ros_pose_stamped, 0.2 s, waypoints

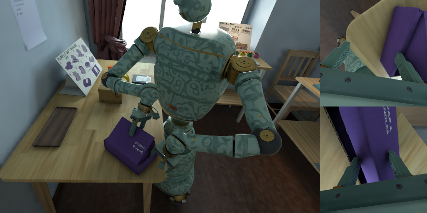R 378 -56 867, 42 0 -91, 91 -1 42, 59. L 400 116 804, 0 -30 -95, -5 -95 30, 94. Base. Camera 842 350 1516, -67 -42 -61, -59 80 11
right_pose: {position: {x: 0.3778, y: -0.0555, z: 0.8675}, orientation: {x: 0.695, y: 0.687, z: 0.152, w: 0.150}}
right_gripper: {position: 0.0586}
left_pose: {position: {x: 0.4004, y: 0.1165, z: 0.8038}, orientation: {x: 0.988, y: -0.027, z: 0.003, w: 0.152}}
left_gripper: {position: 0.0936}
base: {forward: 0.0000, left: 0.0000, turn_left: 0.000}

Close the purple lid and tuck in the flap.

right_pose: {position: {x: 0.3759, y: -0.0558, z: 0.8493}, orientation: {x: 0.691, y: 0.684, z: 0.166, w: 0.164}}
right_gripper: {position: 0.0644}
left_pose: {position: {x: 0.3990, y: 0.1171, z: 0.7963}, orientation: {x: 0.991, y: -0.029, z: -0.001, w: 0.134}}
left_gripper: {position: 0.0931}
